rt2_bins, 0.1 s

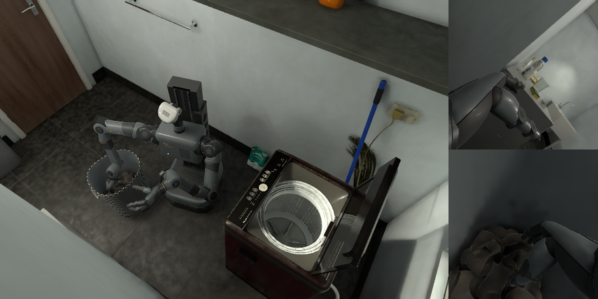R 310 -493 319, -23 20 -95, 66 -68 -30, 83, tips 16 -3 123, 28 96 125, 6 97 124, -17 97 121. L 544 -52 924, 26 -97 -1, -97 -26 0, 93, tips 17 8 123, 29 -101 125, 6 -102 125, -17 -101 121. Base. Camera 980 588 2237, -53 -17 -83, -29 96 -1

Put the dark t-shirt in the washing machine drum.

0 127 127 111 130 130 126 35 128 128 128 128 128 128 128 128 128 128 128 128 128 128 128 128 128 128 8 128 128 128 128 128 128 128 128 128 128 128 128 128 128 128
